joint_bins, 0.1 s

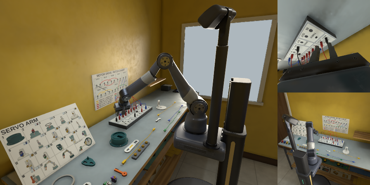R joints -26 41 84 -43 44 88, 591 141 119, 47 -30 -83, 55 84 1, 30. Torso joints 525. Base. Camera -106 1036 606, 49 -83 -27, -87 -50 -3

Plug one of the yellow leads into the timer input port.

128 119 123 155 149 116 69 128 128 128 128
